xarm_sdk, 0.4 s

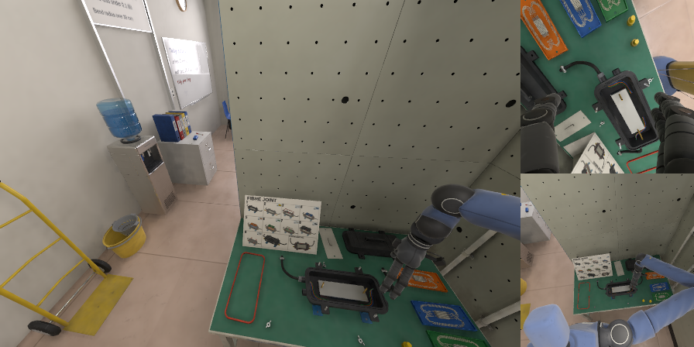R 545 -447 237, -3 4 -100, -86 51 5, 152, tips 0 -92 177, 15 90 178, -15 90 178. Base. Camera 143 3 927, 81 12 -57, 14 -99 -1
arm.set_servo_cartesian([544.8, -446.6, 237.0, 177.4, 1.4, -120.6])
arm.set_gripper_position(850)
arm.move_thumb(0.0, -91.8, 176.7)
arm.move_index(15.2, 90.2, 178.2)
arm.move_middle(-15.2, 90.2, 178.2)
base.move(0.0, 0.0, 0.0)

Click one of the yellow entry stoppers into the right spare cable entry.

arm.set_servo_cartesian([517.2, -468.5, 226.0, 178.8, 0.3, -118.7])
arm.move_thumb(0.0, -91.7, 176.7)
arm.move_index(15.2, 90.1, 178.2)
arm.move_middle(-15.2, 90.1, 178.2)
base.move(0.0, -0.1, 0.0)
